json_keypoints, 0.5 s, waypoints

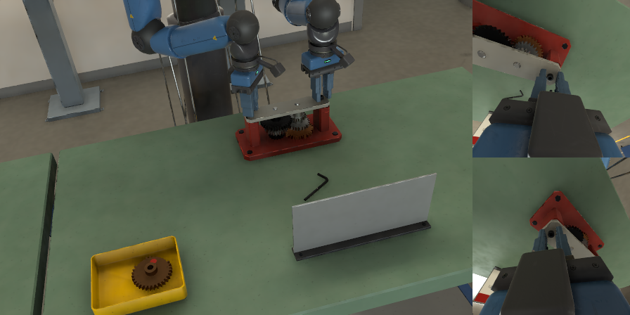R 349 -85 118, 0 0 -100, -61 79 0, 21. L 405 100 117, 0 0 -100, 14 99 0, 21. Base. Camera 1275 -585 807, -70 34 -63, 50 86 -10
{"right": {"points": [349.3, -85.2, 237.9, 361.7, -101.3, 117.9, 336.5, -68.9, 117.9]}, "left": {"points": [405.3, 99.7, 236.6, 408.3, 120.1, 116.5, 402.6, 79.0, 116.6]}, "base": [0.0, 0.0, 0.000]}

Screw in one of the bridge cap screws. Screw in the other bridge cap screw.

{"right": {"points": [350.0, -86.4, 237.6, 368.0, -95.6, 117.6, 331.5, -77.0, 117.6]}, "left": {"points": [406.1, 97.8, 236.9, 400.2, 117.6, 116.9, 412.4, 77.9, 116.9]}, "base": [0.0, -0.2, 0.000]}
